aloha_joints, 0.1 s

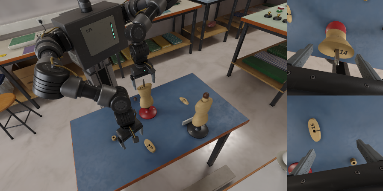R joints 98 22 -126 83 -57 11 -23, 584 -237 120, 0 0 -100, -8 -100 0, 102. L joints 113 -1 -112 105 -63 17 -5, 447 3 251, 0 0 -100, -34 -94 0, 104. Torso joints 766. Base. Camera 947 -413 809, -55 44 -71, 70 70 -11
[1.970, -0.021, -1.957, 1.831, -1.092, 0.289, -0.079, 0.94, 1.703, 0.380, -2.206, 1.442, -1.001, 0.195, -0.409, 0.92, 0.766, 0.000, 0.000, 0.000]

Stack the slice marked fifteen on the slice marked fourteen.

[2.020, 0.079, -1.941, 1.961, -1.098, 0.295, -0.055, 0.94, 1.680, 0.334, -2.195, 1.384, -1.007, 0.207, -0.726, 0.92, 0.766, 0.000, 0.000, 0.000]
